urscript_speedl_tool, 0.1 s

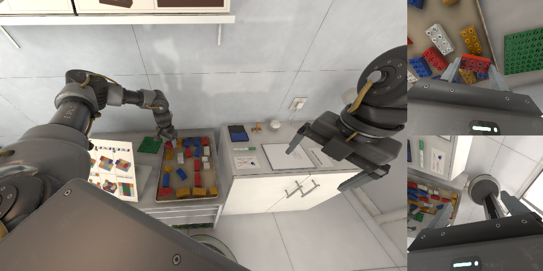R 264 283 167, 0 100 0, 60 0 -80, 110. L -199 616 516, 0 100 0, -85 0 53, 62. Base. Camera 687, 0 73 68, 100 0 0

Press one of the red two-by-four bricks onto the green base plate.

speedl(in_tool([0.000, 0.000, 0.000, 0.00, 0.00, 0.00]), a=5) # right
rq_move(0) # right
speedl(in_tool([-0.074, 0.277, 0.002, 0.03, 0.02, -0.88]), a=5) # left
rq_move(136) # left
set_base([0.000, 0.000, 0.00])
